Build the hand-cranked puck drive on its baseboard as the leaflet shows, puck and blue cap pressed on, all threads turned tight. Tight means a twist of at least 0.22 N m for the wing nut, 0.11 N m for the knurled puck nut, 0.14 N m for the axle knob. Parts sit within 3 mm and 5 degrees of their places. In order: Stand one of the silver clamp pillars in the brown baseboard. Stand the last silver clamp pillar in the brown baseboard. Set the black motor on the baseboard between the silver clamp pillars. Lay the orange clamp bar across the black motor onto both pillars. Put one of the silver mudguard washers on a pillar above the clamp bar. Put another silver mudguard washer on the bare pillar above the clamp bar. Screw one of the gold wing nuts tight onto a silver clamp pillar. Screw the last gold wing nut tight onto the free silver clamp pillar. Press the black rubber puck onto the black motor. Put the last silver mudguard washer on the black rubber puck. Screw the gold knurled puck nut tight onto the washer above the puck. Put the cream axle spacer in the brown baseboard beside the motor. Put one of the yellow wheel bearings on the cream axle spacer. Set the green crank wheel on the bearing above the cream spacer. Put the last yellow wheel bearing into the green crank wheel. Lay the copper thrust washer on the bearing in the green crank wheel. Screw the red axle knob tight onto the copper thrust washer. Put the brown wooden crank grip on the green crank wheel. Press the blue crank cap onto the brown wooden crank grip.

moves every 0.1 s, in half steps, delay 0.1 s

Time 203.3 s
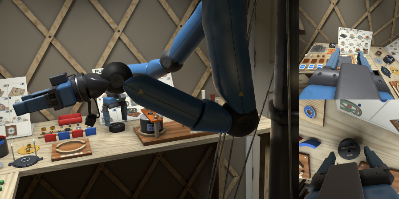C515 R452621609500600500571500570092e519544570 L422544427403520489489500599056e552564441

R501506498
R500508500
R500508500
R500508500
R500510500
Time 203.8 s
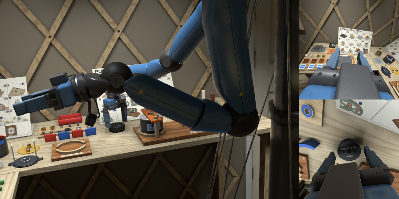C515 R452623609500600500571500570092e519544571 L422544427403520489489500599056e552564441

R500510500
R500508500
R500510500
R500510500
R500510500
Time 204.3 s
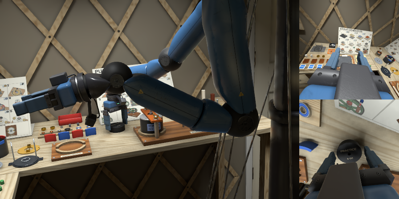C515 R452626609500600500571500570092e518543571 L422544427403520489489500599056e552564441

R500510500
R501510498
R500510500
hold
hold
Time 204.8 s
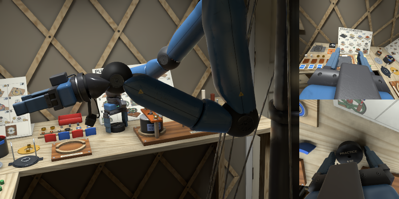C515 R452629609500600500571500570092e516542572 L422544427403520489489500599056e552564441

hold
hold
R501500498500500500460
R501500498500500500460
R500500500500500500460
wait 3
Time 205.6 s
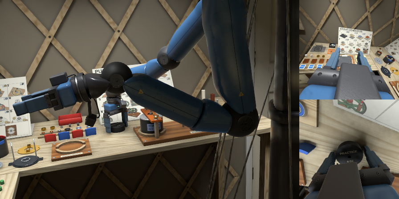C515 R452629609500600500571500570092e516542572 L422544427403520489489500599056e552564441

hold
R500498500500500500460
R500498500500500500490
R500498500500500500490
R500498500500500500490
R500498500500500500490
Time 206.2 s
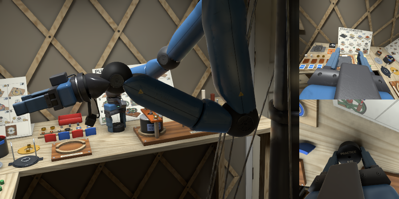C515 R452629609500600500571500570068e516542572 L422544427403520489489500599056e552564441

hold
hold
hold
hold
R501480498
R501458498
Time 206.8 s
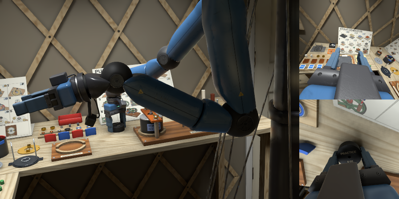C515 R452627609500600500571500570068e517543571 L422544427403520489489500599056e552564441

R500436500
R500418500
R503406500
R503404500
R500408500
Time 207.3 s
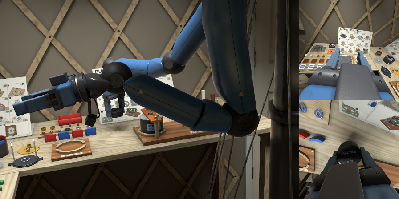C515 R452605609500600500571500570068e521546569 L422544427403520489489500599056e552564441

R500416500
R500434500
R500456500
R500476500
hold
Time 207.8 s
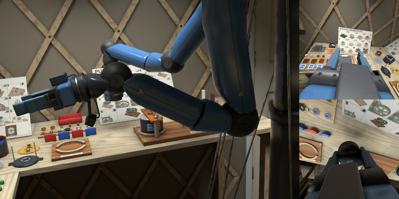C515 R452590609500600500571500570068e520545570 L422544427403520489489500599056e552564441

hold
hold
B498499500
B490495500
B480489500
B470483500
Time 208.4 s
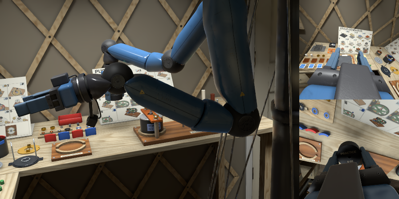C515 R455591610501600500571499570068e524545571 L425545427403521489489500599056e557564442

B462479500
B457476500
B454475500
B454475500
B456476500
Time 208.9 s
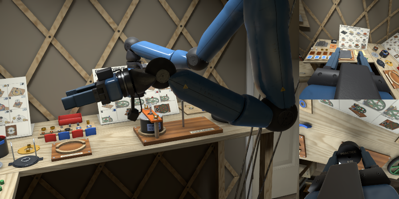C515 R484590615500600500571500570068e551545575 L454544432403520489489500599056e583564446

B461479500
B467482500
B475486500
R496500499 B485492500
B494497500
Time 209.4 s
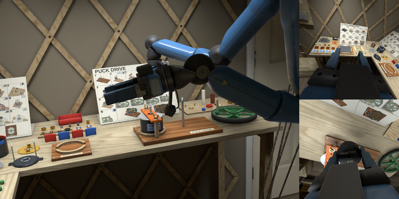C515 R503589618500600500571500570068e570545579 L473544436403520489489500599056e602564449

hold
hold
hold
hold
hold
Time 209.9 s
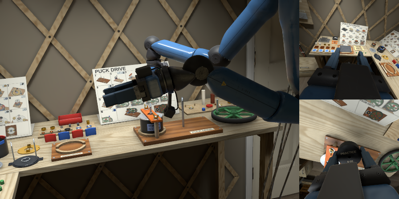C515 R501590618501600500571500570068e569545579 L471545435403521489489500599056e602564449

R502494484 B500500500
R493496465
R484496442
R482494428
R483492417
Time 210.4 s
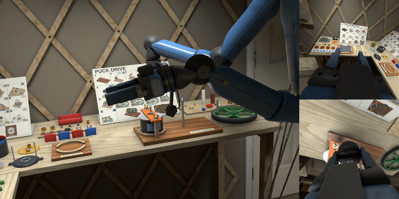C515 R499589607500600500571500570068e569547573 L471545435403520489489500599056e602564449

R485490414
R486490419
R486492429
R488496447
R492496467
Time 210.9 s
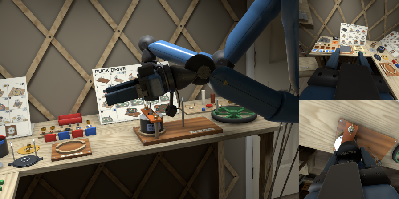C515 R495587586500600500571500570068e569549565 L472544435403520489489500599056e602564449

R496496482
R499498492
hold
R501498498
hold
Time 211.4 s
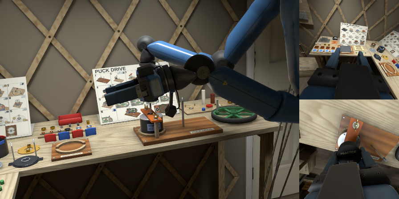C515 R494587584500600500571500570068e568549564 L472544435403520489489500599056e602564449

hold
hold
R500502500
R502506501
R503508500
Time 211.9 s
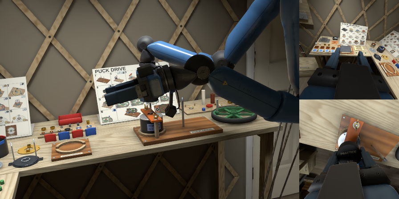C515 R494588584500600500571500570068e569549563 L472544435403520489489500599056e602564449

R501508498
R501508498
R500508500
R500508500
R500508500
